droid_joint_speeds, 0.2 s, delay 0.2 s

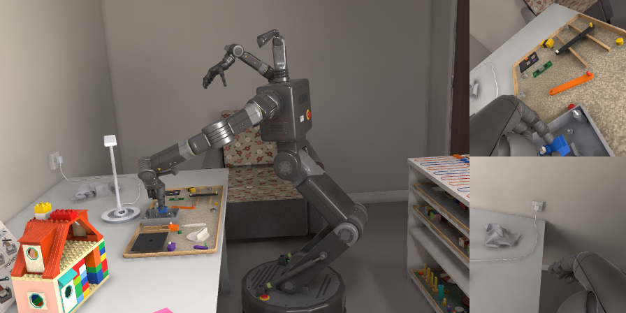R joints 105 61 -63 102 -82 83 -133, 461 -225 478, -5 41 -91, 99 12 0, 96, tips 15 -12 123, 21 106 124, 4 106 125, -13 107 122, -28 104 102. L joints 46 81 -66 69 134 -67 -96, 369 521 69, -2 -4 -100, -41 91 -3, 2, tips 16 -36 124, 17 -61 125, 6 -45 62, -10 -43 56, -22 -42 51. Torso joints 285. Base. Camera -648 1992 696, 41 -88 -24, -91 -40 -7

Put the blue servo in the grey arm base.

[0.00, 0.00, 0.00, 0.00, 0.00, 0.00, 0.00, 0.00, 0.000, 0.000, 0.000, 0.000, 0.000, 0.000, 0.000, 0.000, 0.000, 0.000, 0.000, 0.000, 0.000, 0.000, 0.000, -0.02, -0.02, 0.00, -0.02, -0.02, -0.01, -0.13, 1.00, 0.000, 0.000, 0.000, 0.000, 0.000, 0.000, 0.000, 0.000, 0.000, 0.000, 0.000, 0.000, 0.000, 0.000, 0.000, 0.000, 0.000, 0.000, 0.00]
